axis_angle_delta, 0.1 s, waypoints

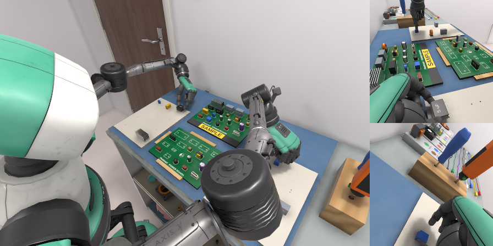R 669 -81 59, 0 -1 -100, 34 -94 0, 21, tips 15 21 124, 15 71 125, 7 44 74, -10 40 66, -21 39 59. L 534 371 48, -53 -22 -82, -39 92 0, 10, tips 15 -29 125, 15 -66 125, 7 -44 71, -10 -40 63, -21 -39 57. Base. Camera 271 -308 551, 28 71 -64, 89 -44 -10

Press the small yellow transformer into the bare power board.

right position: 0.0 -0.1 0.1; rotation: 0.08 -0.18 -0.98 0.3; gripper: 2.2; thumb: 0.0 0.0 0.0; index: 0.0 0.0 0.0; middle: 0.0 0.0 -0.1; ring: 0.0 0.0 0.0; little: 0.0 0.0 0.0
left position: 0.0 0.0 2.2; rotation: -0.77 -0.16 -0.61 0.4; gripper: 0.0; thumb: 0.1 -1.4 -0.4; index: 0.2 1.4 -0.4; middle: 0.0 0.0 -0.4; ring: 0.0 0.0 -0.4; little: 0.1 -0.1 -0.3
base: 0.0 0.0 0.0
